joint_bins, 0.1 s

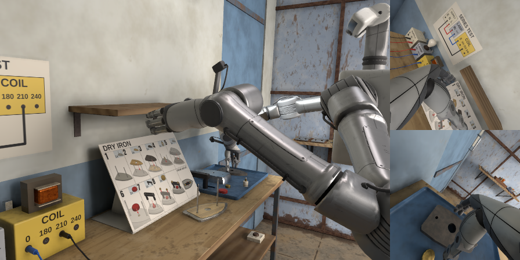R joints 75 34 -85 53 -121 88 -61, 735 -255 35, 0 0 -100, 18 -98 0, 95, tips 9 -5 134, 25 106 136, 7 107 136, -10 43 71. L joints -35 51 58 125 -96 45 -87, 412 514 391, 81 -59 -8, -54 -78 31, 104, tips 9 10 133, 25 -112 135, 6 -113 135, -11 -113 131. Torso joints 740. Base. Camera -141 1058 448, 65 -75 -13, -75 -66 3

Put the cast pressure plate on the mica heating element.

127 127 128 126 128 127 128 235 128 128 128 128 128 128 128 128 128 128 128 128 128 128 128 128 128 128 128 255 128 128 128 128 128 128 128 128 128 128 128 128 128 128 128 128
